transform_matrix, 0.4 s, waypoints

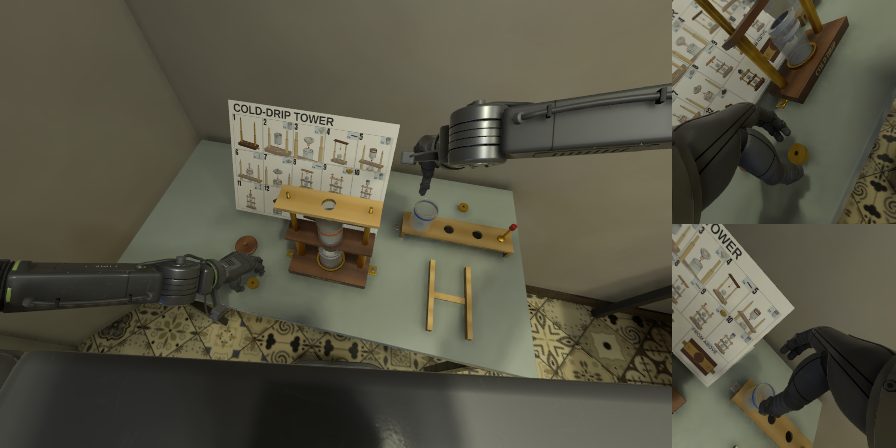R 500 -145 264, -1 1 -100, 100 1 -1, 66, tips 12 0 105, 20 78 106, 5 79 106, -8 34 55, -18 33 50. L 344 225 37, 0 0 -100, -81 58 0, 41, tips 12 -12 104, 20 -66 106, 6 -66 105, -8 -34 55, -18 -33 50. Base. Head 3 59. Camera 122 4 681, 52 3 -85, 5 -100 0
right matrix: -0.006 1.000 -0.007 0.500 1.000 0.006 0.013 -0.145 0.013 -0.007 -1.000 0.264; gripper: 0.066; thumb: 0.012 0.000 0.105; index: 0.020 0.078 0.106; middle: 0.005 0.079 0.106; ring: -0.008 0.034 0.055; little: -0.018 0.033 0.050
left matrix: -0.582 -0.813 -0.005 0.344 -0.813 0.582 -0.002 0.225 0.005 0.003 -1.000 0.037; gripper: 0.041; thumb: 0.012 -0.012 0.104; index: 0.020 -0.066 0.106; middle: 0.006 -0.066 0.105; ring: -0.008 -0.034 0.055; little: -0.018 -0.033 0.050
base: 0.000 0.000 0.000
head: 0.051 1.021

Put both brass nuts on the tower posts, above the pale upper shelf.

right matrix: -0.163 0.987 0.003 0.559 0.987 0.163 0.001 -0.262 0.001 0.003 -1.000 0.166; index: 0.020 0.079 0.105
left matrix: -0.582 -0.813 -0.003 0.345 -0.813 0.582 -0.001 0.226 0.003 0.002 -1.000 0.036; ring: -0.009 -0.034 0.055; little: -0.018 -0.033 0.049
